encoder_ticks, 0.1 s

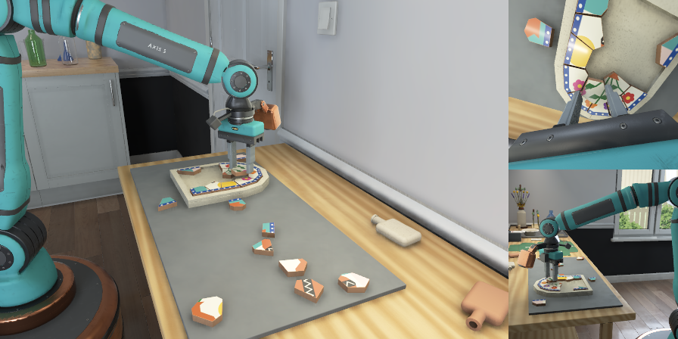R joints 44 5 107 0 68 -53, 508 -433 839, 0 0 -100, -15 99 0, 42. Camera -158 -1074 1204, 69 62 -38, 67 -75 0
2549,2102,3269,2047,2818,1448,42

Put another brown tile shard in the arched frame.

2549,2103,3273,2047,2812,1449,38
